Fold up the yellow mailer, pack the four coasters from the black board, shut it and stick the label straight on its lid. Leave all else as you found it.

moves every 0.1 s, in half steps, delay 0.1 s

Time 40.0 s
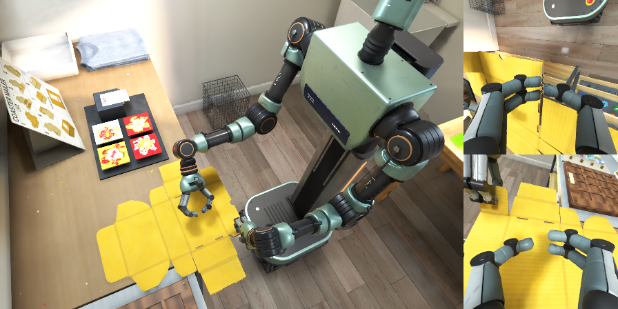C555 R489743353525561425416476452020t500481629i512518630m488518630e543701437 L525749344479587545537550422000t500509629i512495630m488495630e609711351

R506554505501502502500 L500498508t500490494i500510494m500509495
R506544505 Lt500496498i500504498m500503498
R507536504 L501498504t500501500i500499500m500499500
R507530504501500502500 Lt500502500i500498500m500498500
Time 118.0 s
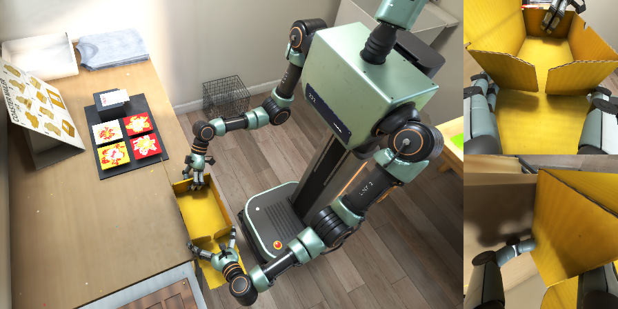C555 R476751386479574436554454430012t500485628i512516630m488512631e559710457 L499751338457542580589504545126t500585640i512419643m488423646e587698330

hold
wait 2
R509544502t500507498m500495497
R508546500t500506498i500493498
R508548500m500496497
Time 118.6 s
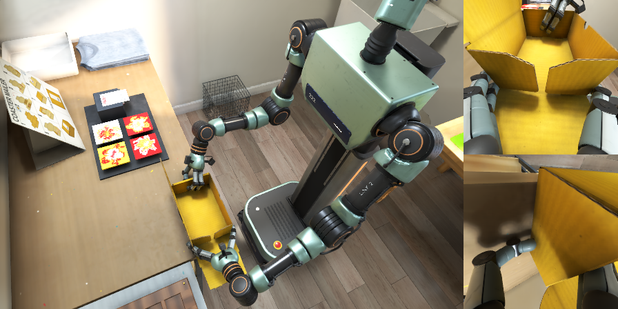C555 R476751386479574436554454430012t500485628i512516630m488512631e559710457 L499751338458542580589504545126t500585640i512419643m488423646e586698330

R508550500
R508550498t500505499i500493499m500496498
R508552498
Ri500493499
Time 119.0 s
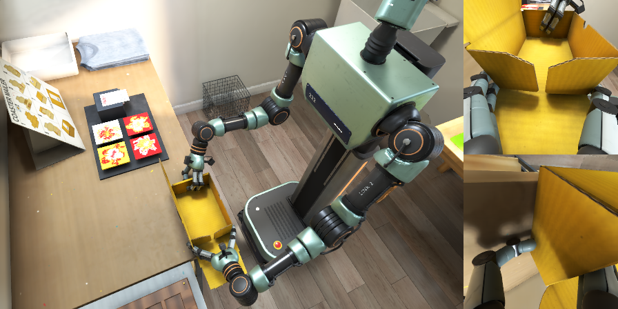C555 R476751386480574436554453430013t500485627i512516630m488513631e559710457 L499751338458542580589504545126t500585640i512419643m488424646e586698330

hold
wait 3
R510536499
R510520499
R508508498
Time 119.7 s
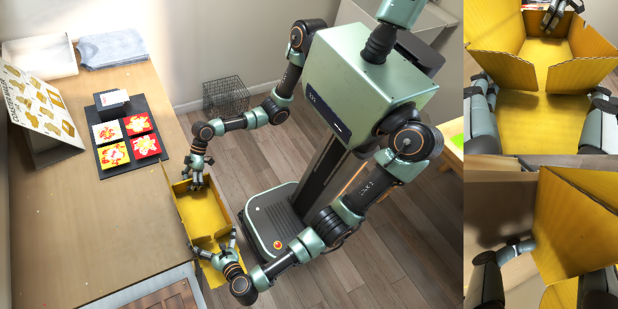C555 R476751386480574436554454430013t500485628i512516630m488513631e559711457 L499751338458542580589504545126t500585640i512419643m488424646e587698330

R508498498t500504499i500495499m500498498
R508496498t500502500i500499500m500500499
Rt500501499i500503500m500501500 Lt500495503i500502501m500503501
R505498496t500500499i500505500m500502500 Lt500498501i500501500m500501500
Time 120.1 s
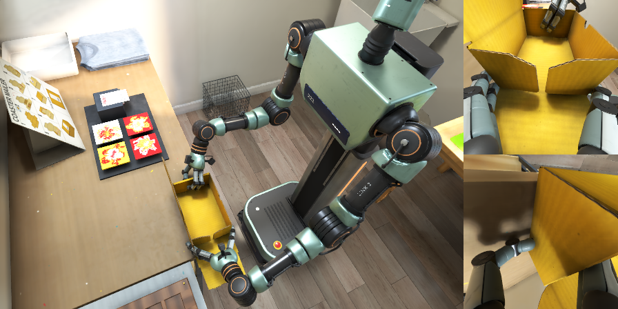C555 R476750386479573435556454431014t500483629i512514630m488512631e561711458 L499751337458542580590505544126t500585640i512419643m488424646e587698330

R503496497t500502499i500502500m500501500 Lt500501500i500499500m500499500
R504484499t500501499i500502500m500502500 Lt500502499i500497499m500498499
R504468501t500498499i500504500m500504500 L504494499t500500499i500499500m500499500
R502454501t500494500i500508501m500509500 L519472474t500500499i500499499m500499499
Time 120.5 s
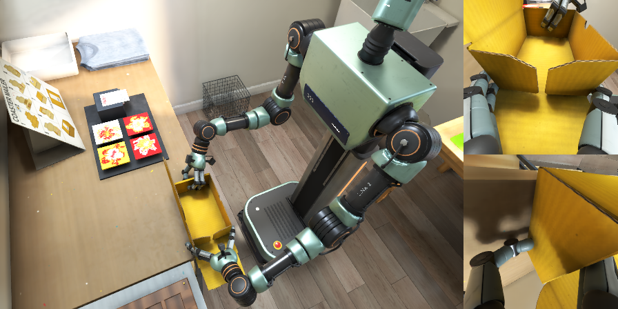C555 R477747385478571433558454433018t500482628i512519630m488515631e562711458 L498751337457542580589505545126t500588639i512417642m488422645e587698330

R501444502t500495501i500504501m500506500 L536448444t500501499m500499499
R499432504t500495501i500504500m500507500 L542432429t500509493i500491493m500487490
R500430506i500501500 L537424433t500509493i500489492m500484489
R499452504i500501500 L533416440t500505495i500491493m500487491
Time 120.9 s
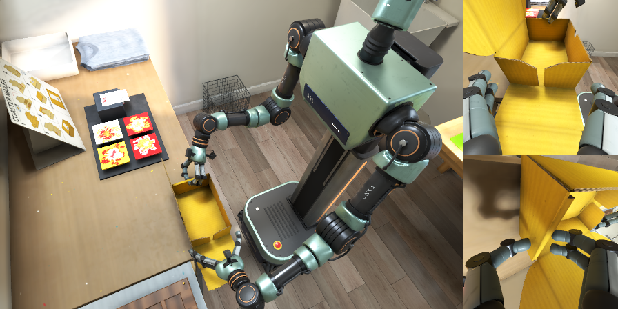C555 R477735386477570432558454433030t500476629i512524630m488522631e560711458 L505740326457542580589505545126t500592635i512413639m488416641e595698322

R499482502 L528418452
L519444472
hold
L502496501
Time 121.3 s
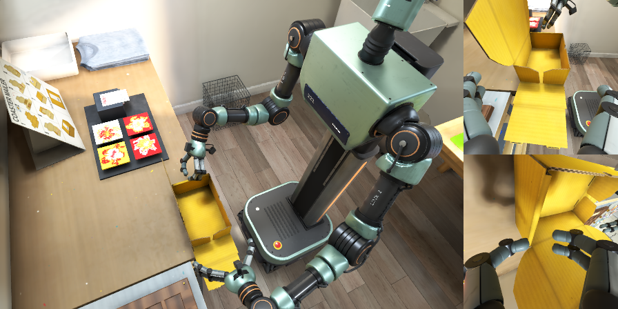C555 R476731386478570432558454433033t500475629i512524630m488524631e560711458 L509727318457542580589505545126t500594632i512406634m488406634e599696317

hold
hold
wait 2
R501498504
hold
